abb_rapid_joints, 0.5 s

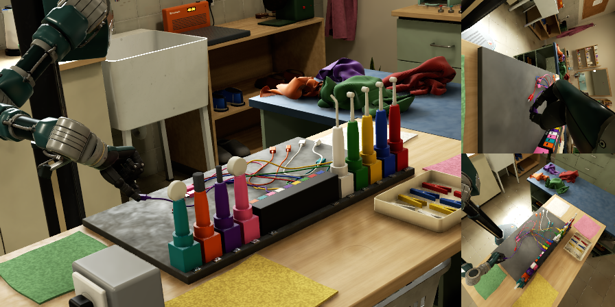R joints -51 31 66 94 107 -91 -136, 160 -520 102, 54 -8 -84, 21 98 4, 2, tips 16 33 125, 19 55 126, 6 45 62, -10 43 55, -22 42 51. Torso joints 783. Base. Camera 282 -2012 710, 6 94 -34, 99 -9 -8
MoveAbsJ [-51.2,30.9,65.6,94.1,106.9,-91.1,-135.8], vmax, fine, tool0;
g_MoveTo 1.9;
Set_thumb [16.3,33.1,124.9];
Set_index [19.2,54.8,125.8];
Set_middle [6.4,45.2,62.5];
Set_ring [-9.8,43.4,55.4];
Set_little [-22.0,41.9,50.7];
Set_torso [783.3];
Set_base [0.0,0.0,0.0];

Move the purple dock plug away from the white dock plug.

MoveAbsJ [-50.3,33.9,64.4,80.3,106.9,-98.5,-152.0], vmax, fine, tool0;
g_MoveTo 0.0;
Set_thumb [21.4,52.8,117.8];
Set_index [19.0,37.6,117.9];
Set_middle [6.4,44.4,63.2];
Set_ring [-9.9,43.7,55.3];
Set_little [-21.7,41.9,50.7];
